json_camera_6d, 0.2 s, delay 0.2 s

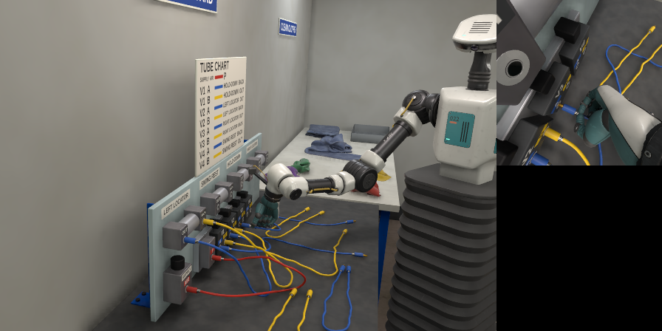R 12 222 1529, -52 84 -13, 19 26 95, 0, tips 16 43 106, 19 58 108, 7 45 63, -10 43 56, -22 42 51. Base. Camera 1510, 3 -96 -26
{"arm": {"position": [0.012, 0.222, 1.529], "rotation": [-0.829, -0.471, 0.300, 0.194, 0.261, 0.946], "gripper": 0.000, "thumb": [0.016, 0.043, 0.106], "index": [0.019, 0.058, 0.108], "middle": [0.007, 0.045, 0.063], "ring": [-0.010, 0.043, 0.056], "little": [-0.022, 0.042, 0.051]}, "base": [0.000, 0.000, 0.000]}

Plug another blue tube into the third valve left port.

{"arm": {"position": [0.008, 0.220, 1.531], "rotation": [-0.828, -0.473, 0.300, 0.194, 0.261, 0.946], "gripper": 0.000, "thumb": [0.022, 0.066, 0.088], "index": [0.023, 0.035, 0.091], "middle": [0.007, 0.045, 0.063], "ring": [-0.011, 0.042, 0.056], "little": [-0.021, 0.042, 0.051]}, "base": [0.000, 0.000, 0.000]}
